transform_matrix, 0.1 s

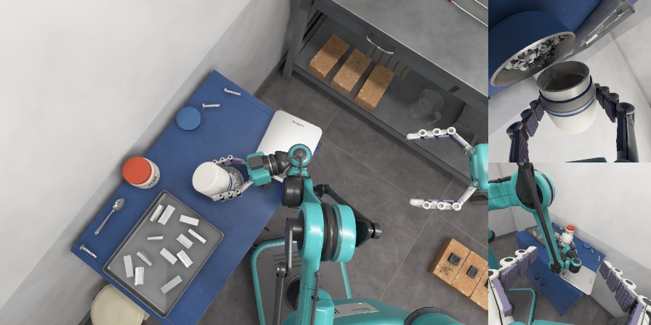R 449 -102 399, 19 89 -41, 98 -20 1, 116. L 527 307 109, -10 99 -11, -93 -5 37, 88. Camera 400 237 1030, 18 -3 -98, -16 -99 0
right matrix: 0.075 0.979 0.187 0.449 0.399 -0.201 0.895 -0.102 0.914 0.008 -0.406 0.399; gripper: 0.116
left matrix: -0.356 -0.929 -0.102 0.527 -0.142 -0.054 0.988 0.307 -0.924 0.366 -0.113 0.109; gripper: 0.088

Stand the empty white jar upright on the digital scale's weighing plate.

right matrix: 0.074 0.979 0.188 0.449 0.399 -0.202 0.894 -0.102 0.914 0.009 -0.406 0.399
left matrix: -0.188 -0.976 -0.110 0.518 -0.116 -0.089 0.989 0.298 -0.975 0.199 -0.097 0.109; gripper: 0.078
